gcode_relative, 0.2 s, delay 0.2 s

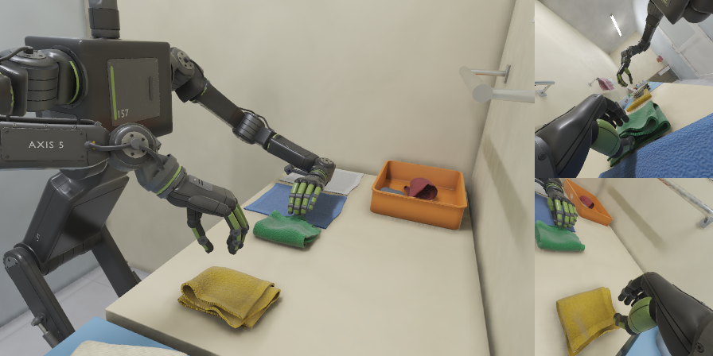R 444 -198 958, 14 9 -99, 81 57 17, 22, tips 15 28 124, 21 65 125, 4 66 126, -12 66 122, -28 68 110. L 452 185 861, 2 -71 -70, -1 70 -71, 27, tips 15 -26 124, 21 -67 126, 4 -68 125, -13 -68 122, -27 -70 109. Base. Camera 739 -710 1293, -36 87 -34, 91 40 5

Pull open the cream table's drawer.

T1 G91 G1 X0.0 Y0.0 Z0.0 A0.0 B0.0 C0.0 S22.4
T2 G91 G1 X-0.2 Y3.3 Z18.3 A0.5 B0.0 C0.0 S26.4
